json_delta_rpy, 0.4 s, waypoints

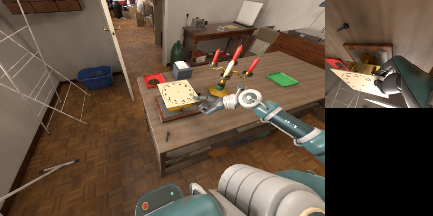R 436 -323 957, 74 67 3, -1 6 -100, 0, tips 15 41 123, 24 51 125, 6 53 125, -10 43 55, -22 42 51. Base. Head -20 50. Camera 123 -32 1357, 60 -22 -77, -34 -94 0

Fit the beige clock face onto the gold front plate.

{"arm": {"position": {"x": 0.5, "y": 1.6, "z": -2.9}, "rotation": {"roll": -0.4, "pitch": -0.6, "yaw": -0.1}, "thumb": {"thumb_x": 8.6, "thumb_y": 45.1, "thumb_z": -32.1}, "index": {"index_x": -7.4, "index_y": -26.3, "index_z": -15.1}, "middle": {"middle_x": -2.0, "middle_y": -23.4, "middle_z": -15.4}, "ring": {"ring_x": -0.1, "ring_y": 0.2, "ring_z": -0.3}, "little": {"little_x": 0.5, "little_y": -0.4, "little_z": 0.4}}}
